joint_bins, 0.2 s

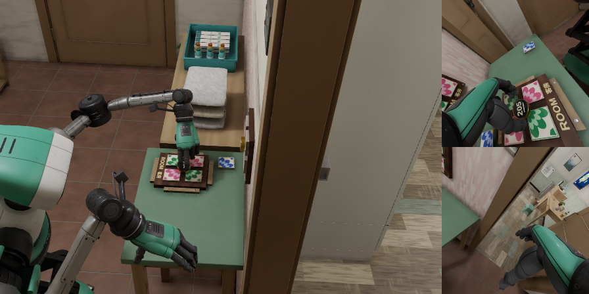R joints 153 57 -79 97 -87 102 -140, 535 -253 284, 0 0 -100, 100 0 0, 96, tips 15 -12 123, 21 106 124, 4 106 125, -13 107 122, -28 104 102. L joints 115 67 -73 83 123 -91 -62, 573 311 58, 0 -2 -100, -11 99 -2, 57, tips 15 -11 125, 24 -83 126, 7 -83 126, -10 -40 65, -22 -40 56. Torso joints 60. Base. Camera 590 -869 1138, 7 75 -65, 100 -6 3

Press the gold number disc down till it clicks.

128 128 128 128 128 128 128 255 128 128 128 128 128 128 128 128 128 128 128 128 128 128 128 128 128 128 128 128 128 128 151 128 128 128 128 128 128 128 128 128 128 128 129 128 128 130 128 128 128 128
